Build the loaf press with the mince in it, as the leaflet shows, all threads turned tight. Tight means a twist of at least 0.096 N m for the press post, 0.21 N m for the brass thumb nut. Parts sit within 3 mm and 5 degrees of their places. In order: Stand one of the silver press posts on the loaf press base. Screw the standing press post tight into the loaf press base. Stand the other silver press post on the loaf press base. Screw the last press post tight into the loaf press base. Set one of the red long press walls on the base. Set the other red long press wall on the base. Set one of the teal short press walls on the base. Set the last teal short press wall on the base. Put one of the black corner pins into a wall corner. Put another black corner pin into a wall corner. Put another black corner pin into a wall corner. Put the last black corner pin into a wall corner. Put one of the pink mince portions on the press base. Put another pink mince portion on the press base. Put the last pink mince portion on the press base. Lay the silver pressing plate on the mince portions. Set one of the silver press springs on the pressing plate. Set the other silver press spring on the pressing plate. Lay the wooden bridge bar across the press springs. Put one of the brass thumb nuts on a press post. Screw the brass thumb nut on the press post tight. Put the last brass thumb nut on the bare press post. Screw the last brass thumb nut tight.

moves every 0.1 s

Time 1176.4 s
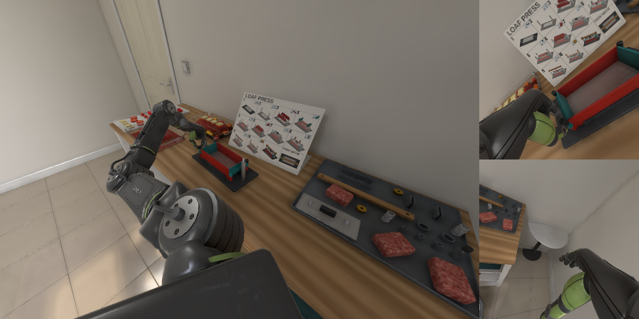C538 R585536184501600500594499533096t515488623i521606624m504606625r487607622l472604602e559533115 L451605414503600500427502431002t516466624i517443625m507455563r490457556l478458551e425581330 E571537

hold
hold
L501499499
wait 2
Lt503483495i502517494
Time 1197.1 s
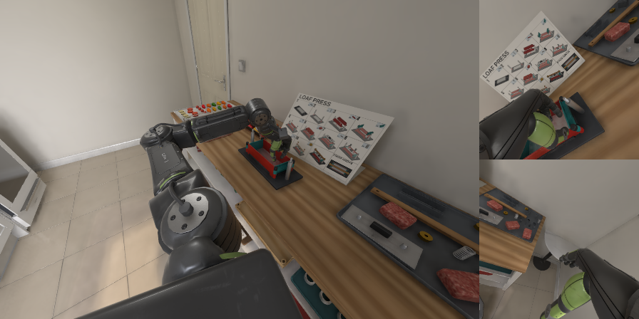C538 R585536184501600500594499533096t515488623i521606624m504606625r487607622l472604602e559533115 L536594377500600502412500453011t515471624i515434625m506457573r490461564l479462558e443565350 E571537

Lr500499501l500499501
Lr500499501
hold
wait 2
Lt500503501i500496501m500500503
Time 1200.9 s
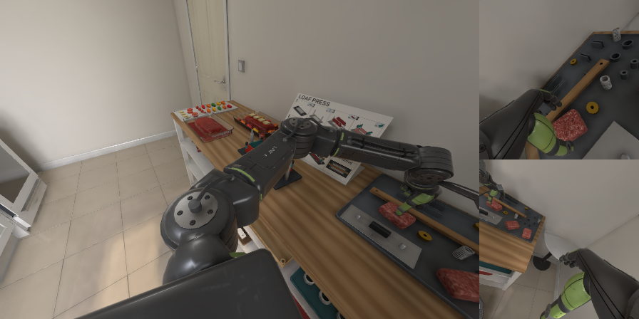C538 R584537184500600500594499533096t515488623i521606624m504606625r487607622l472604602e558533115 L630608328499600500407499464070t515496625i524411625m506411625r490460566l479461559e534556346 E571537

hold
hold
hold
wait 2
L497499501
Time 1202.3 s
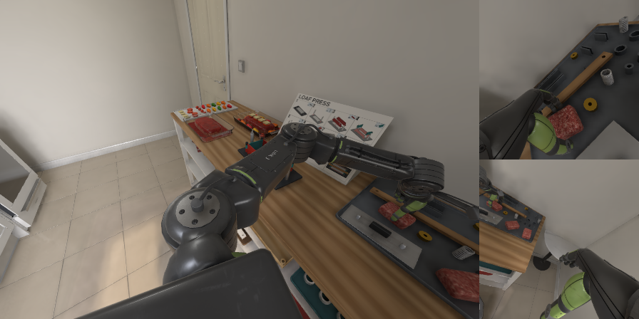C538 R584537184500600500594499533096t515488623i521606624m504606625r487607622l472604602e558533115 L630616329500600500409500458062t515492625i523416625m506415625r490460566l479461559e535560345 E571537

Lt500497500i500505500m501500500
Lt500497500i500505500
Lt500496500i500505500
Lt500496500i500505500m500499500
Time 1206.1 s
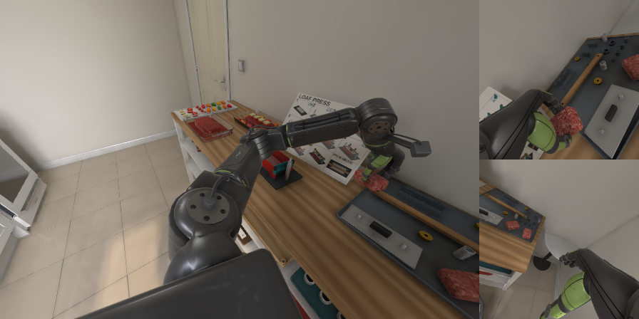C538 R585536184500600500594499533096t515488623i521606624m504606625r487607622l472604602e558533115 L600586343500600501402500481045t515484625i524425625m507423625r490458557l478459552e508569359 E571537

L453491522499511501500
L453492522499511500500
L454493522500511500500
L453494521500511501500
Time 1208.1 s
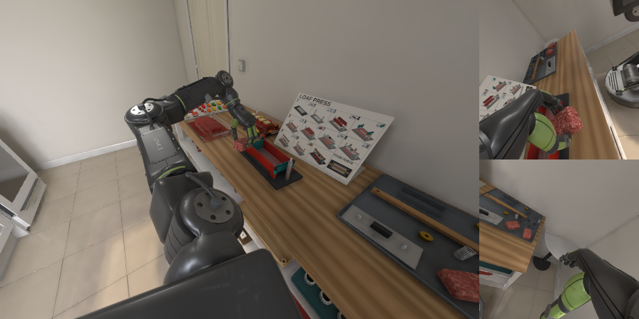C538 R585536184501600500594499533096t515488623i521606624m504606625r487607622l472604602e559533115 L499584390500600500420501559044t516483624i524426625m507424625r490458557l478459552e441547348 E571537

L456505520500511501500
L458506519501511501500
L467509515501509501500
L477510510500506501500
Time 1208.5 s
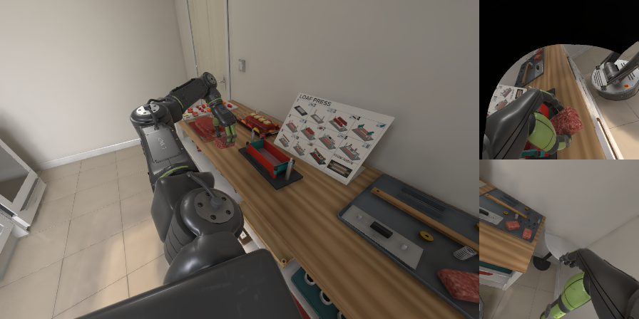C538 R585536184501600500594499533096t515488623i521606624m504606625r487607622l472604602e559533114 L482587398501600500429501571044t515483624i524426625m507424625r490458557l478459552e443549349 E571537

L489507505
hold
hold
L501498499501500501500
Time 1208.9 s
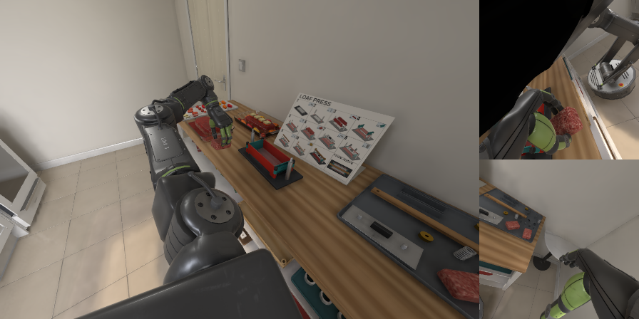C538 R585536184501600500594499533096t515488623i521606624m504606625r487607622l472604602e559533114 L478589399501600500431501572044t515483624i524426625m507424625r490458557l478459552e444549350 E571537

hold
hold
hold
hold
L503498499
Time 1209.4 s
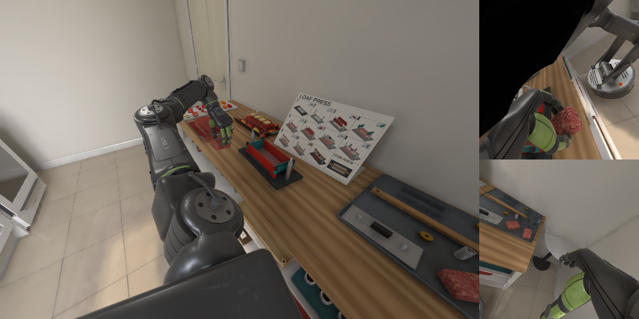C538 R585536184501600500594499533096t515488623i521606624m504606625r487607622l472604602e559533114 L478589399500600500431500572044t515483624i524426625m507424625r490458557l478459552e444549350 E571537

L504498498
hold
hold
hold
B501501497
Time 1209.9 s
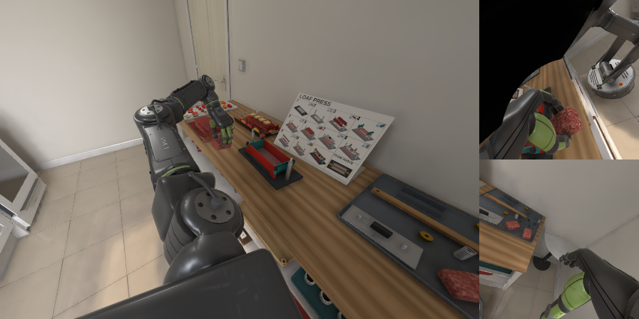C538 R585536184501600500594499533096t515488623i521606624m504606625r487607622l472604602e559533115 L479589399500600500431500572044t515483624i524426625m507424625r490458557l478459552e444549350 E571537

B503507485
B506516467
B509524451
B511527442
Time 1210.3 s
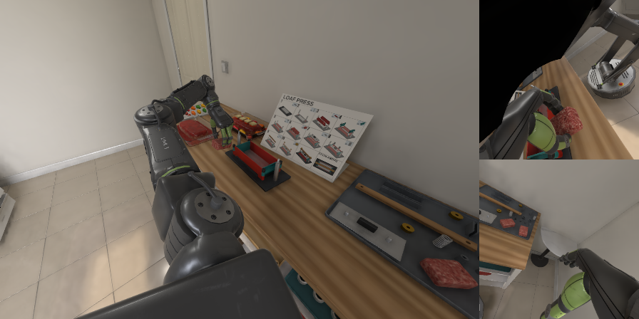C537 R585536184501600501594499533096t515488623i521606624m504606625r487607622l472604602e562533116 L479589400500600501431500572044t515483624i524426625m507424625r490458557l478459552e442549348 E571537

B512528440
B511526446
B508520460
B504511477
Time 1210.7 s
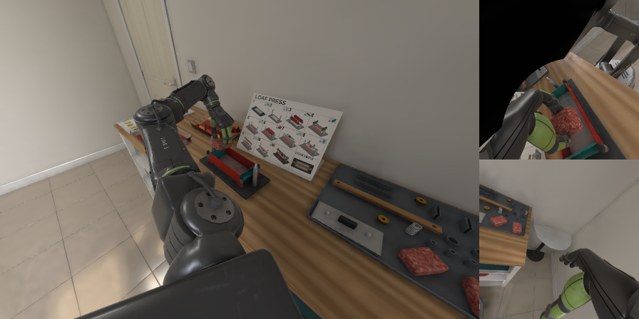C538 R585536184501600500594499533096t515488623i521606624m504606625r487607622l472604602e560533113 L479590398500600500431500572044t515483624i524426625m507424625r490458557l478459552e443549347 E571537

L500496495
hold
hold
hold
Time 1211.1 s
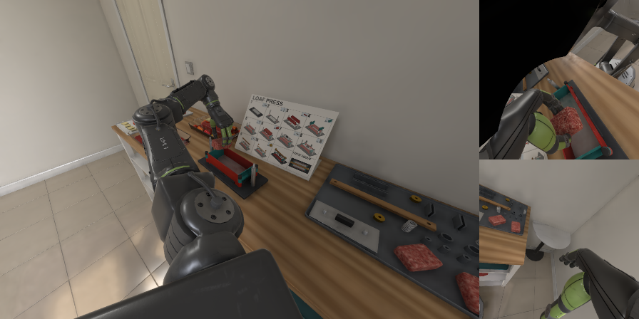C538 R585536184501600501594499533096t515488623i521606624m504606625r487607622l472604602e559533115 L479589399500600501431500572044t515483624i524426625m507424625r490458557l478459552e444549351 E571537

hold
hold
hold
hold
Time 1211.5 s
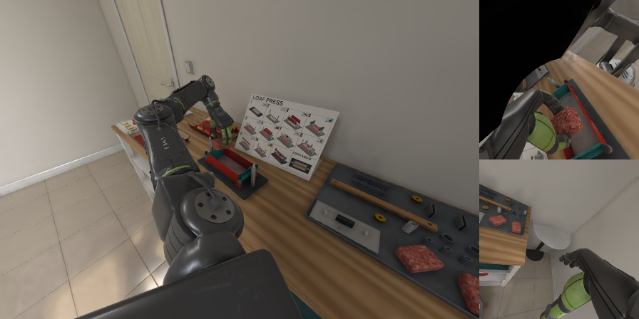C538 R585536184501600500594499533096t515488623i521606624m504606625r487607622l472604602e559533114 L479590399500600500431500572044t515483624i524426625m507424625r490458557l478459552e444549350 E571537

hold
hold
L502506499
L503513499500501500500
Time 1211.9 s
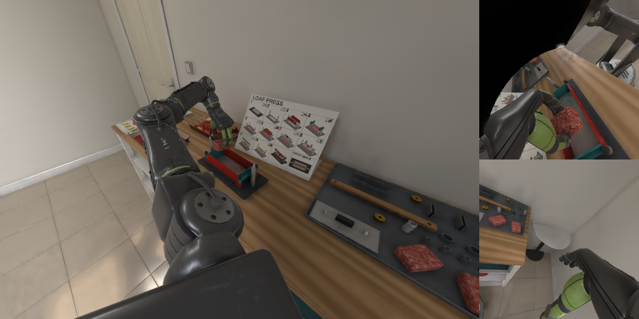C538 R585536184501600500594499533096t515488623i521606624m504606625r487607622l472604602e559533115 L479592399500600500431500573044t515483624i524426625m507424625r490458557l478459552e444549350 E571537

L502516499
L501514499
L501508499
hold
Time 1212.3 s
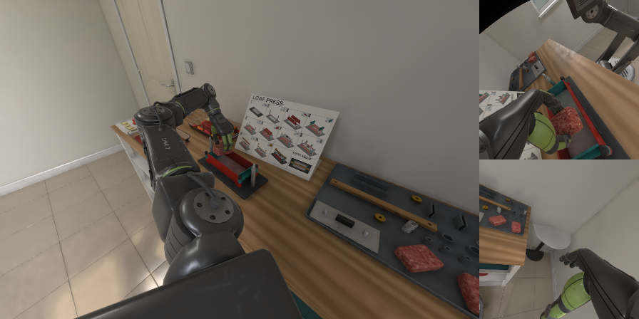C538 R585536184501600500594499533096t515488623i521606624m504606625r487607622l472604602e559533114 L480597399500600500432500573044t515483624i524426625m507424625r490458557l478459552e443550350 E571537

hold
hold
L502500497501500499500
L503502495501500497500
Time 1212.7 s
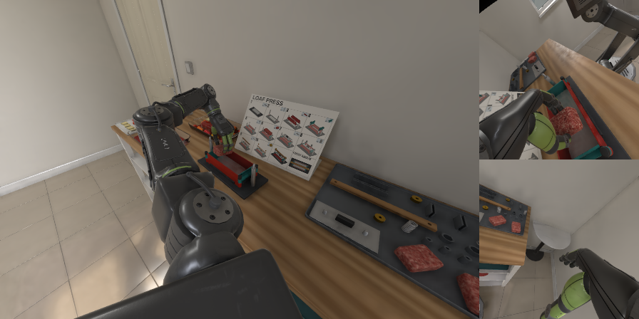C538 R585536184501600500594499533096t515488623i521606624m504606625r487607622l472604602e559533114 L480597398501600501432500573044t515483624i524426625m507424625r490458557l478459552e443550349 E571537

L502503495
L501504497
L501508499
L501510500
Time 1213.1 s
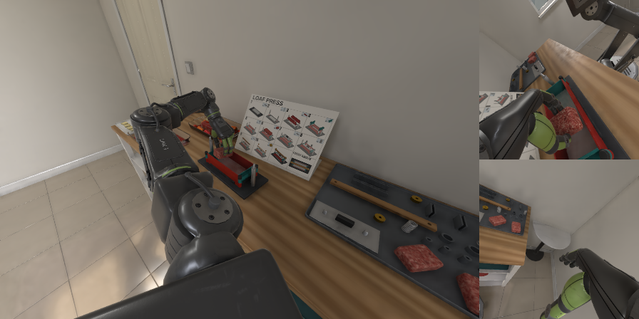C538 R585536184501600500594499533096t515488623i521606624m504606625r487607622l472604602e559533115 L480601398503600501432501573044t515483624i524426625m507424625r490458557l478459552e441550349 E571537

L501512499
L501514499
L500514499
L500513499
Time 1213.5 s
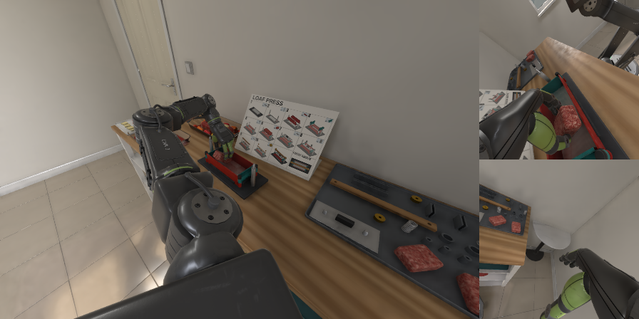C538 R585536184501600500594499533096t515488623i521606624m504606625r487607622l472604602e559533115 L480606398503600501431502573044t515484624i524426625m507424625r490458557l478459552e442551349 E571537

L500513499
L501513500
L501510500
L501507500
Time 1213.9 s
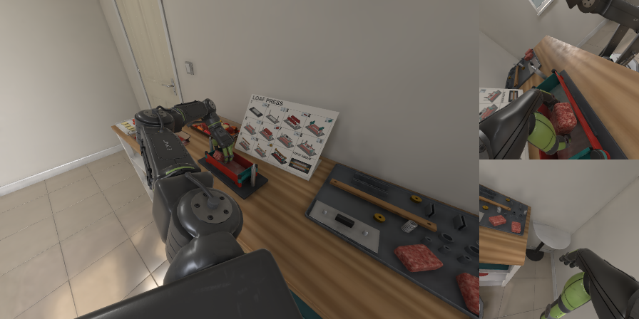C538 R585536184501600500594499533096t515488623i521606624m504606625r487607622l472604602e559533115 L480611398503600501431502573043t515484624i524426625m507424625r490458557l478459552e442552349 E571537

L501505500
hold
hold
hold
L501500499t500496500i500502500m500501500
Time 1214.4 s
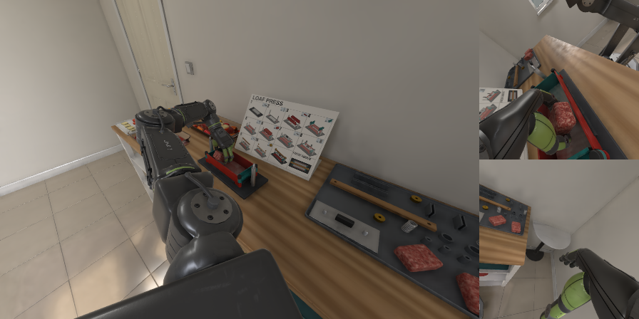C538 R585536184501600500594499533096t515488623i521606624m504606625r487607622l472604602e559533115 L480612398503600501431501573043t515483624i524426625m507424625r490458557l478459552e442552350 E571537

L501498499501500501500t500501500i500501500m500501500
L503496499506500506500t500502500i500498500m500498500
L506494499511500511500t500504500i500496500m500495500
L507492499514500513500t500506500i500491500m500492500r500500502l500500502
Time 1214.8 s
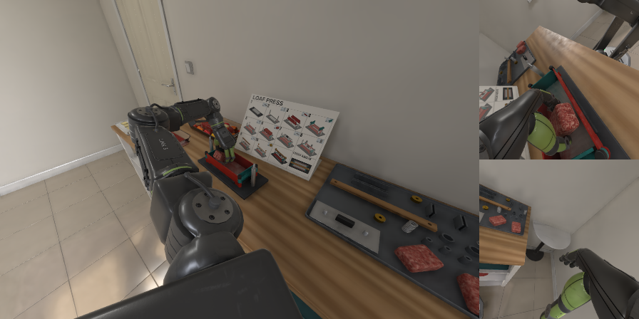C538 R585536184501600500594499533096t515488623i521606624m504606625r487607622l472604602e559533115 L481610398492599512432486572050t515487624i524423625m507421625r490458557l478459552e440550347 E571537

L507492498515499513500t500506500i500492500r500500503l500500503
L506493498515499512500t500503500r500500504l501502505
L503494499513500511500r500502506l501502504
L500495501510500510500t500499500r500502504l500500502
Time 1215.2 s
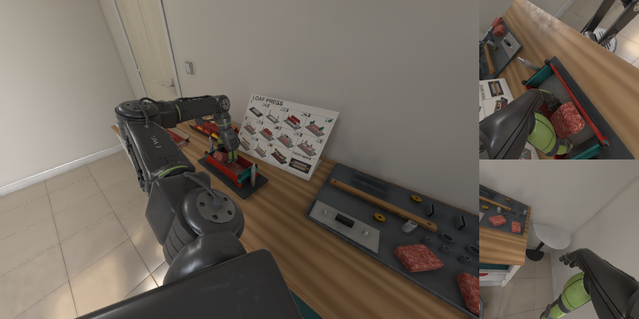C538 R585536184501600500594499533096t515488623i521606624m504606625r487607622l472604602e559533115 L482608398475592531436460566061t515491624i524416625m507416625r490459563l479461557e437545344 E571537

L499496502508500508500r500502503l500500502
L497497504505500505500r500500502
L495498505
L494499506
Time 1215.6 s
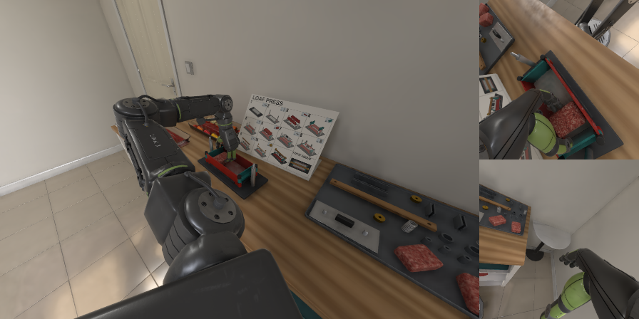C538 R585536184501600500594499533096t515488623i521606624m504606625r487607622l472604602e559533115 L480607401469588537439452563060t515491624i524415625m507416625r490460566l478460559e437543344 E571537

L495500505
L497499504
L498499503
L500498500
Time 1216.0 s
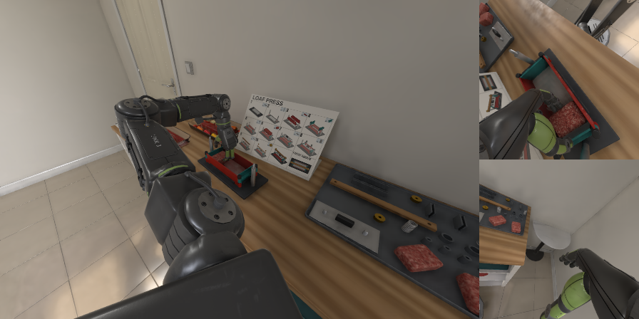C538 R585536184501600500594499533096t515488623i521606624m504606625r487607622l472604602e559533115 L478607402469588536439452563060t515491624i524415625m507416625r490460566l478460559e437544344 E571537

L503497497
L503496497
hold
L501499499
hold
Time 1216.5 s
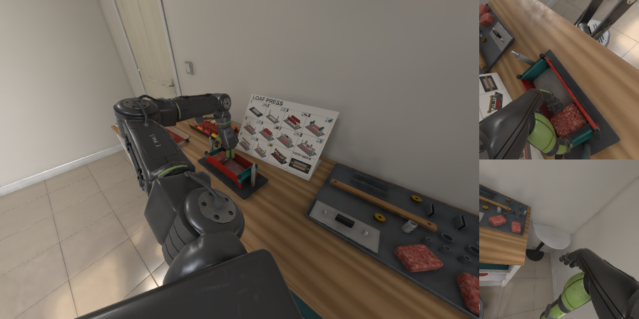C538 R585536184501600500594499533096t515488623i521606624m504606625r487607622l472604602e559533115 L479606402469588536439452563060t515491624i524416625m507416625r490460566l478460559e437543344 E571537

L501497499t500505500i500495500m500495500
L501486500
L503474499
L507466495500499499500
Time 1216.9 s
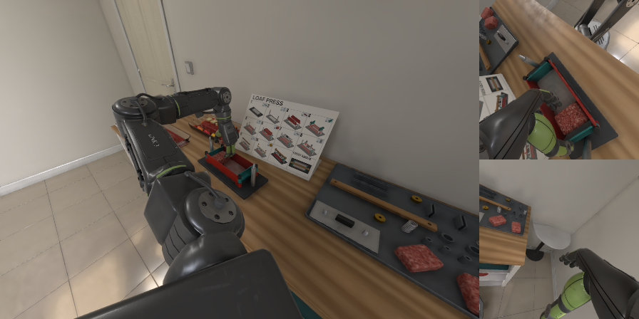C538 R585536184501600500594499533096t515488623i521606624m504606625r487607622l472604602e559533115 L479601402469588537439452563069t515495624i524411625m507411625r490460566l478460559e437543344 E571537

L514466489499499499500
L527473479498499499500
L539482471497498498500
L546490466497498497500
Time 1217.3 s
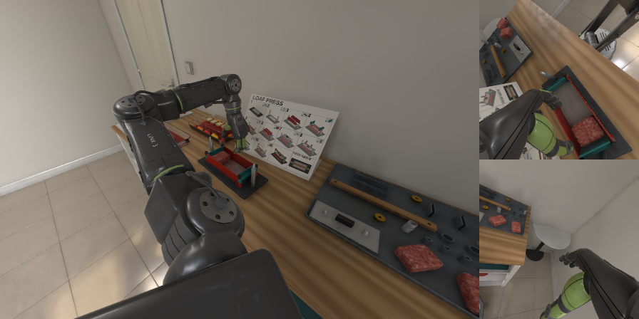C538 R585536184501600500594499533096t515488623i521606624m504606625r487607622l472604602e559533115 L492589392471590533436456563070t515495624i524411625m507411625r490460566l478460559e438542344 E571537

L548495463497498497500
L549498462497498497500
L549500463497497497500
L549502463496497496500
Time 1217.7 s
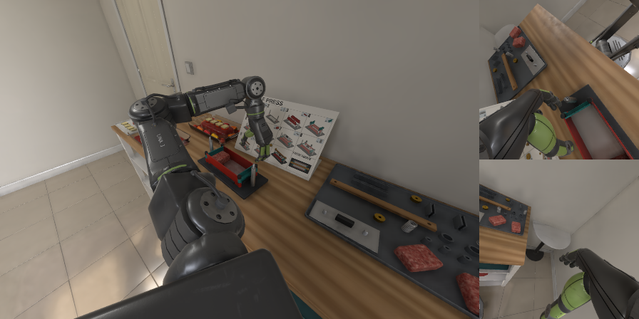C538 R585536184501600500594499533096t515488623i521606624m504606625r487607622l472604602e559533115 L512588376473592529432461562070t515495624i524411625m507411625r490460566l478460559e444544349 E571537

L548503463496498496500
L548503463497498497500
L548503463497498497500
L548504463496498496500
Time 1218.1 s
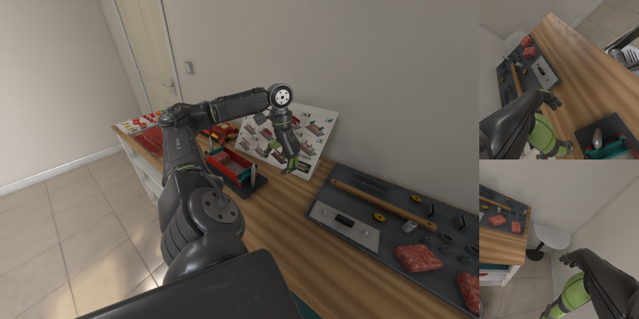C538 R585536184501600500594499533096t515488623i521606624m504606625r487607622l472604602e559533115 L533590360477594523429467562070t515495624i524411625m507411625r490460566l478460559e456552357 E571537

L547505463496497496500
L547505463497497496500
L547505463497498496500
L546506462497498497500
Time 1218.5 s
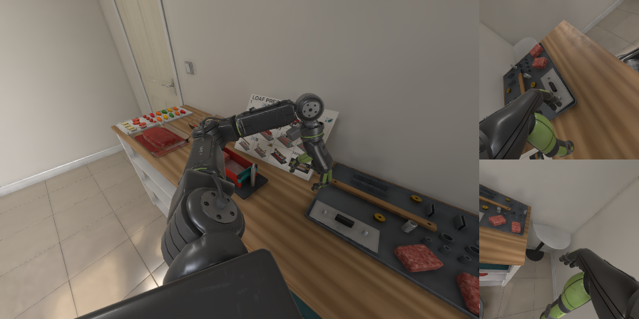C538 R585536184501600500594499533096t515488623i521606624m504606625r487607622l472604602e559533115 L553593344481597518425474561070t515495624i524411625m507411625r490460566l478460559e475565362 E571537

L547506462497498497500
L547506462497498496500e551518496
L546506463498498496500e548514493
L545507463498498496500
